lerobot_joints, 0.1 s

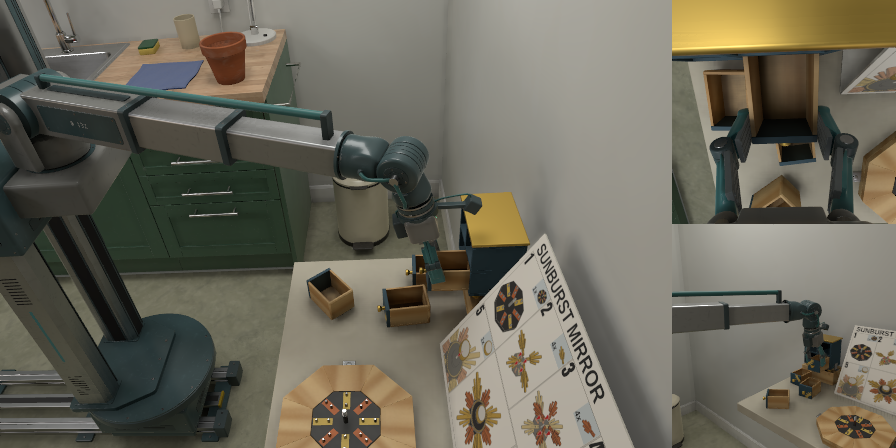R joints 23 89 196 196 5 -76 -22, 890 -334 942, 25 -1 -97, -2 -100 0, 57. Torso joints 683. Camera 788 -1045 1619, -8 78 -62, 100 3 -9
{"j1.pos": 22.9, "j2.pos": 89.3, "j3.pos": 196.0, "j4.pos": 196.0, "j5.pos": 5.2, "j6.pos": -76.1, "j7.pos": -22.4, "grip.pos": 60, "t1.pos": 682.6}

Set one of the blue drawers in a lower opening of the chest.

{"j1.pos": 22.3, "j2.pos": 89.4, "j3.pos": 208.9, "j4.pos": 208.9, "j5.pos": 5.0, "j6.pos": -76.0, "j7.pos": -21.7, "grip.pos": 48, "t1.pos": 682.7}
